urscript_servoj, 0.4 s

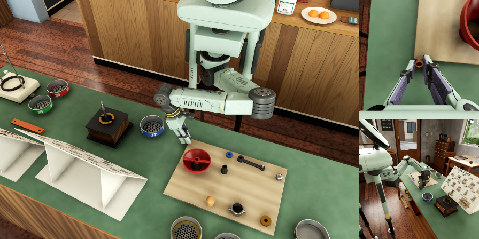R joints -48 106 82 137 -107 -104 -1, 518 -40 825, 0 35 -93, 100 2 0, 19. Torso joints 562. Base. Camera 1274 217 1812, -63 -24 -74, -33 94 -2
servoj([-0.8338, 1.8488, 1.4284, 2.3979, -1.8649, -1.8237, -0.0146])
rq_move(214)
set_torso([0.562])
set_base([0.000, 0.000, 0.0000])

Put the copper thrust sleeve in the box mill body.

servoj([-0.8283, 1.8539, 1.4164, 2.3911, -1.8818, -1.8303, -0.0151])
rq_move(228)
set_base([0.000, 0.000, 0.0001])
